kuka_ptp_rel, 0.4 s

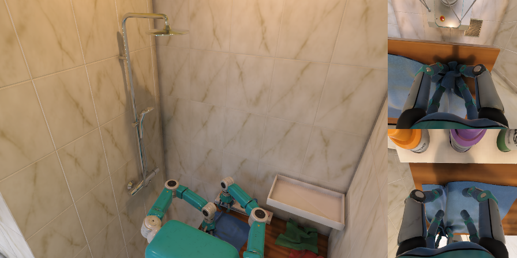R joints 98 16 -66 60 -91 97 18, 522 19 87, 0 1 -100, -70 -71 -1, 52, tips 0 -33 123, 33 0 123, 0 33 123, -33 0 123. L joints 88 34 -74 120 -92 88 -117, 329 52 17, 1 0 -100, -76 65 -1, 22, tips 0 19 122, 19 0 122, 0 -17 123, -16 0 122. Torso joints 331. Base. Camera -615 -357 1357, 77 42 -49, 47 -88 0

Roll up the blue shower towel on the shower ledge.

R: GRIP(52.6)
L: PTP_REL {A1 0.00, A2 -0.07, A3 -0.01, A4 -0.02, A5 -0.03, A6 0.00, A7 0.05}
L: GRIP(80.3)
L: SET_thumb({thumb_x 0.0, thumb_y 12.6, thumb_z -0.8})
L: SET_index({index_x 12.0, index_y 0.0, index_z -0.1})
L: SET_middle({middle_x 0.0, middle_y -13.3, middle_z -0.1})
L: SET_ring({ring_x -24.1, ring_y 0.0, ring_z -3.2})
